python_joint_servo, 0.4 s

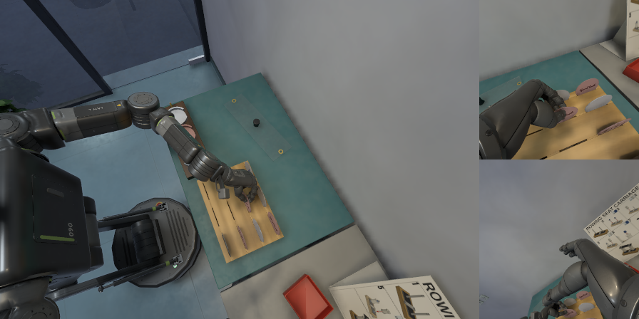R joints 22 59 28 111 -87 61 -109, 462 -371 426, 41 90 -13, 91 -41 0, 96, tips 15 -12 123, 21 106 124, 4 106 125, -13 107 122, -28 104 102. L joints 73 11 -75 85 43 -66 84, 550 -108 102, -6 -44 -90, -100 -2 7, 0, tips 15 -39 124, 23 -52 125, 6 -51 125, -10 -40 64, -21 -39 58. Torso joints 271. Base. Camera 472 -249 840, 13 36 -92, 93 -37 -1
right.servo_j([0.383, 1.038, 0.486, 1.933, -1.519, 1.069, -1.900])
right.gripper.move(0.096)
right.move_thumb(0.015, -0.012, 0.123)
right.move_index(0.021, 0.106, 0.124)
right.move_middle(0.004, 0.106, 0.125)
right.move_ring(-0.013, 0.107, 0.122)
right.move_little(-0.028, 0.104, 0.102)
left.servo_j([1.275, 0.195, -1.314, 1.483, 0.752, -1.157, 1.468])
left.gripper.move(0.000)
left.move_thumb(0.015, -0.039, 0.124)
left.move_index(0.023, -0.052, 0.125)
left.move_middle(0.006, -0.051, 0.125)
left.move_ring(-0.010, -0.040, 0.064)
left.move_little(-0.021, -0.039, 0.058)
torso.move(0.271)
base.move(0.000, 0.000, 0.000)

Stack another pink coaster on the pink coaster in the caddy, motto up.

left.servo_j([1.322, 0.399, -1.266, 1.676, 0.926, -1.260, 1.433])
left.move_thumb(0.017, -0.055, 0.117)
left.move_index(0.022, -0.044, 0.122)
left.move_middle(0.006, -0.043, 0.121)
left.move_ring(-0.010, -0.040, 0.059)
left.move_little(-0.021, -0.040, 0.054)
